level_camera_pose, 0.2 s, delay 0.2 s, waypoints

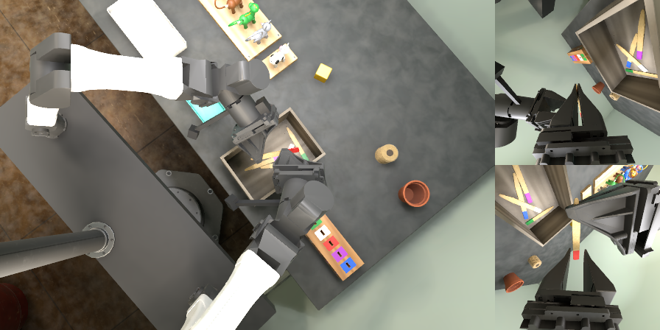R 86 796 112, 25 59 77, -24 -73 64, 24. L 27 830 113, 58 48 -66, 13 75 65, 2. Camera 1814, 1 99 12, 100 -1 0
R521699278525559577476427564024 L507707278558548434513575565002

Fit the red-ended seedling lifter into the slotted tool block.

R523695273509559580471425559036 L509711281558548434547546575000
